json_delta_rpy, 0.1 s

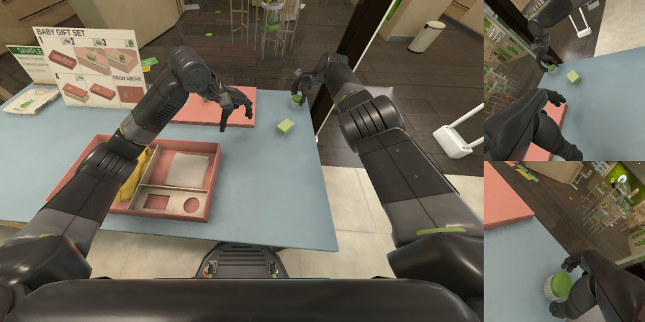R 761 -261 46, 1 0 -100, 98 19 1, 66, tips 15 6 124, 23 87 125, 6 88 125, -10 40 66, -22 39 60. L 511 19 136, 0 1 -100, -61 79 1, 93, tips 15 8 124, 24 -101 125, 6 -101 125, -10 -40 66, -22 -39 60. Base. Head 0 52. Camera 111 0 516, 54 0 -84, 0 -100 0

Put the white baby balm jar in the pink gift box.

{"right": {"grip": 0.58}}
